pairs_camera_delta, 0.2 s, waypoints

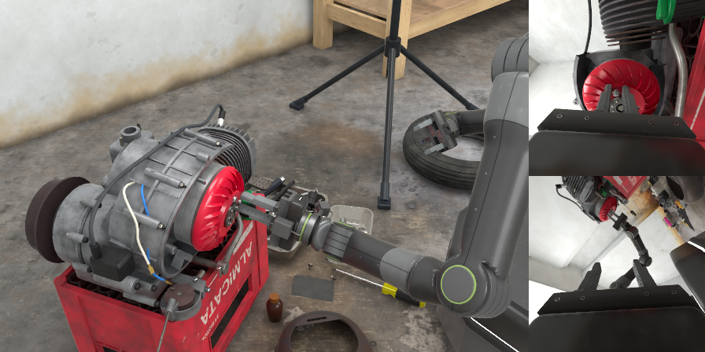R 424 -98 1497, -64 26 -72, 41 91 -4, 58. L -38 55 1156, -91 -36 23, -22 86 46, 19. Camera 1117, -4 -82 -58

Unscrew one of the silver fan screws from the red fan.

R: position x=+0 y=+0 z=+0 | L: position x=-1 y=+1 z=+1 rotation rx=-12.5 ry=-4.8 rz=+3.5 grip=-11
